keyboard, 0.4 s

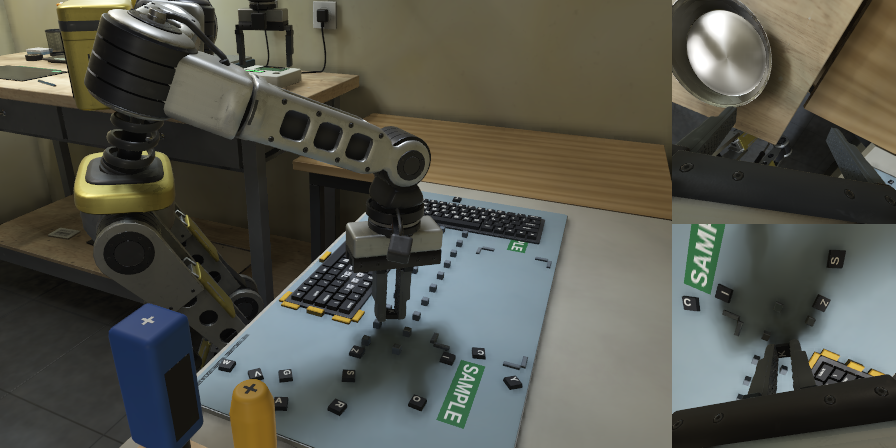R 70 411 607, 0 100 -1, -98 0 -20, 16. L -174 216 1403, 0 100 0, 98 0 -19, 110. Base. Camera 452, 0 43 90, 100 0 0

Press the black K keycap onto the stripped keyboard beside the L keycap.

R> a35 w92 e24 x1
